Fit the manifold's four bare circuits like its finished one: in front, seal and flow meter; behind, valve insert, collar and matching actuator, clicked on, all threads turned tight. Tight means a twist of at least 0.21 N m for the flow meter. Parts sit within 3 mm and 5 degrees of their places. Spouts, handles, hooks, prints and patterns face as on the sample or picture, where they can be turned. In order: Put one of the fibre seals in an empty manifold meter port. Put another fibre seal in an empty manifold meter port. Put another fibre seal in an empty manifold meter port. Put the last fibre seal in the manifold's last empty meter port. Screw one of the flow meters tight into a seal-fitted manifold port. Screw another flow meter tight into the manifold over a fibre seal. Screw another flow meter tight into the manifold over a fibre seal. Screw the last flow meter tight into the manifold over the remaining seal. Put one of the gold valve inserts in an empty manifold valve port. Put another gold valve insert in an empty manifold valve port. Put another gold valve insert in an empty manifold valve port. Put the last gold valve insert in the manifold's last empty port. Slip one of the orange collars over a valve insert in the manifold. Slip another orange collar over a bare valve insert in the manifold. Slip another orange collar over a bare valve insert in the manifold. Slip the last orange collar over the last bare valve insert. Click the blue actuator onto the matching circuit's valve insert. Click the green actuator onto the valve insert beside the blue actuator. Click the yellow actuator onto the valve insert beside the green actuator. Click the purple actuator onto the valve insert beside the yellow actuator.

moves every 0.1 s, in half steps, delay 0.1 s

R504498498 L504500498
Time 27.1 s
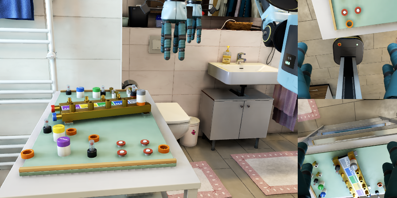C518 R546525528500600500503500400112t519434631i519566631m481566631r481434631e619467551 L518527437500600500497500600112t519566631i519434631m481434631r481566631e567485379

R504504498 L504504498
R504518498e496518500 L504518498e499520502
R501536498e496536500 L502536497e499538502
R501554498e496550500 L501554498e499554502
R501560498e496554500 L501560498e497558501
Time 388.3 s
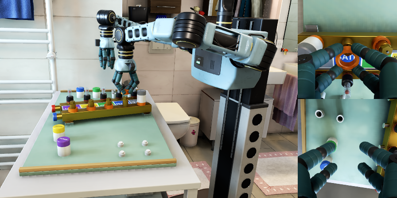C518 R453563564500600500538500408034t518475631i519525631m481525631r481476631e497527624 L480579512501600500407501463010t519513630i519486630m481486630r481515630e533514458

Lr500490496
hold
hold
hold
L504498498
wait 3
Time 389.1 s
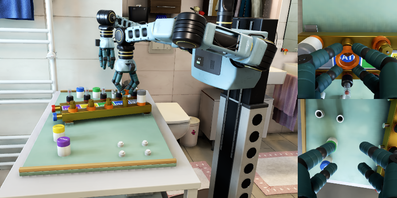C518 R453563564500600500538500408034t518475631i519525631m481525631r481476631e497527624 L480579512500600500407500463011t519514631i519486630m481486630r481515630e533514458

L502508497
L505518496
L505528496
L504532498
L504532498
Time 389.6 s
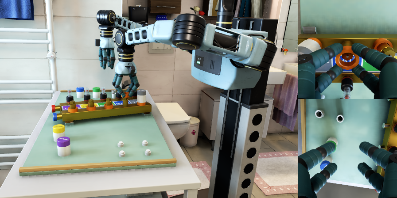C518 R453563564500600500538500408034t518475631i519525631m481525631r481476631e497527624 L480582512500600500407500463012t519514631i519486630m481486630r481515630e533515457

L503532499
L503532499499500502500
L503534499t500494498i500508497m500511496
L504530498
L504526498
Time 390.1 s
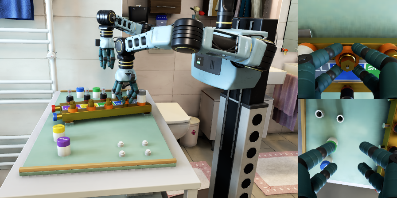C518 R453563564500600500538500408034t518475631i519525631m481525631r481476631e497527624 L480589512500600500407500462011t519513631i519486630m481486630r481515630e532518457

L504516498
hold
hold
hold
hold
R492504502t500502500i500496499m500497499r500503499 Lt500498499i500504498m500505498r500495498
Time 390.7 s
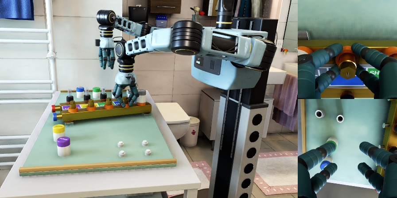C518 R453564564500600500538500408034t518475631i519525631m481525631r481476631e497527624 L480592512500600500407500463011t519513630i519486630m481486630r481515630e532519457

R477514503500498500500t500507498i500488497m500489497r500511497 L501500498t500501500i500499500m500501500r500499500
R455528508500496500500t500503500i500495499m500495499r500505499 Lt500502500i500498500m500498500r500502500
R435538512500494500500t500499501i500502501m500502501r500498501 L501498498t500504500i500496500m500496500r500504500
R417550518502488501500 L504486498t500507500i500494500m500494500r500506500
R406560521502484501500 L504470498t499507500i500494500m500494500r500507500
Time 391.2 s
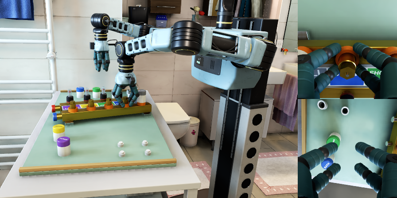C518 R444568566501600500540499409026t518478631i519520630m481520630r481480630e495529622 L480592512500600500407500463017t519516631i519483630m481483631r481518630e532519458

R401566522501482503500 L504450498t499504500i500497500m500496500r500503500
R401568522501482503500i500501500 L505436496m500499500
R411564521500484504500 L511434478
R424560518500488504500 L518440455
R446550512 L527448423
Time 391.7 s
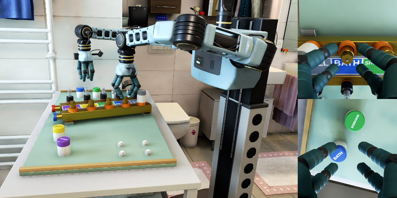C518 R424582571501600500551499414031t518477631i519524631m481523631r481477631e490532611 L481581510499600500407499463027t518522631i519479631m481478631r481522631e534515456

R465540507501496503500 L537454399
R482524503 L542462383
R493512500501498503500 L546466376e565478411
L547472374
L547474374
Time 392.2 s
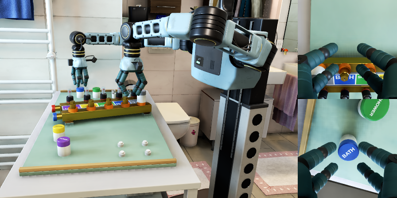C518 R418589572500600500554500416031t518477631i519524631m481523631r481477631e487535605 L488573488499600500407499463027t518522631i519479631m481479631r481522631e544509439

L545478373
L545480371
L545482371
L546482372
L546484372
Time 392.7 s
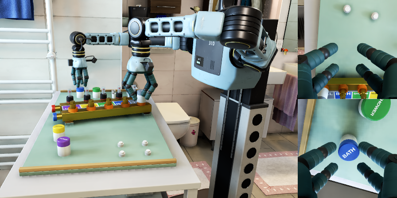C518 R417589572500600500554500416031t518477631i519524631m481523631r481477631e487535605 L497568462499600500407499463027t518522631i519479631m481479631r481522631e561509422

L546484372
L546486372e575516463
L545486373e571514470
L542488383
L538490397
